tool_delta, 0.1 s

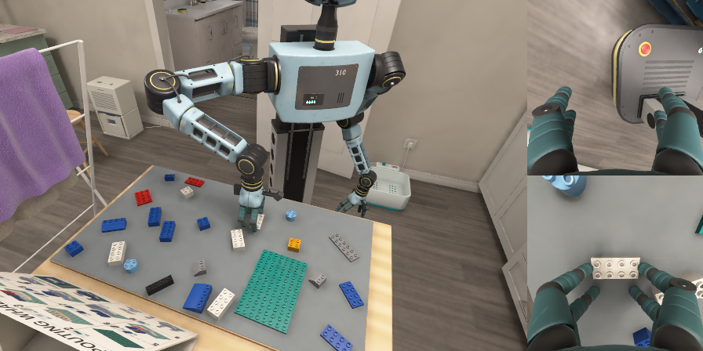R -19 653 607, 0 100 0, -23 0 -97, 58, tips 18 -36 131, 19 38 131, -19 27 130, -19 -30 130. L 462 1030 1002, -17 98 -3, -96 -18 -20, 112, tips 19 66 131, 19 -66 131, -19 -66 131, -19 66 131. Base. Camera 1499, 2 62 78, 100 -3 0

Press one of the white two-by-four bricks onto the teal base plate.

R500503484500499502484t500506500i500491499m500500500r500501500 L500500500500500500500i500500500m500500500r500500500
